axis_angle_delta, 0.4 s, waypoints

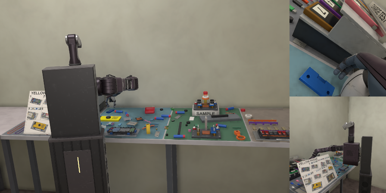R 633 -126 40, 0 0 -100, 48 88 0, 41, tips 13 14 104, 20 67 105, 5 67 105, -9 34 55, -18 33 50. Base. Camera -1494 -287 669, 96 -4 -26, -6 -100 -5

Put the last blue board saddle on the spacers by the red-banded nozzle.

position: 0.0 0.0 -0.5; rotation: 0.29 -0.90 0.33 0.4; gripper: 3.9; thumb: 0.0 -0.1 0.0; index: 0.1 -0.1 0.0; middle: 0.0 -0.2 0.1; ring: 0.0 0.0 0.1; little: 0.0 -0.1 0.0
base: 0.0 0.0 0.0
